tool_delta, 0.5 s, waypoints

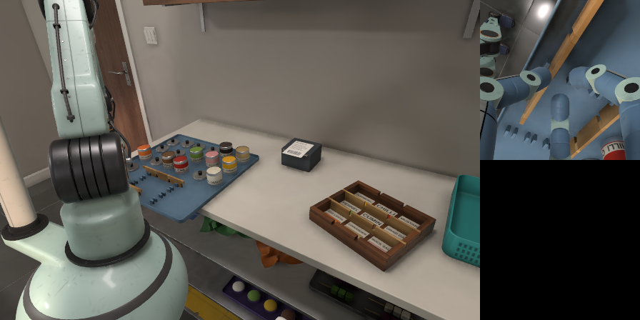R -463 527 899, 0 100 1, 56 -1 83, 20, tips 0 -17 147, 15 9 146, -16 9 146. Base. Camera 605, -3 49 87, 100 6 0

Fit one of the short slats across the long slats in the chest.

R501501541501500499489t500507500i495497500m505497500
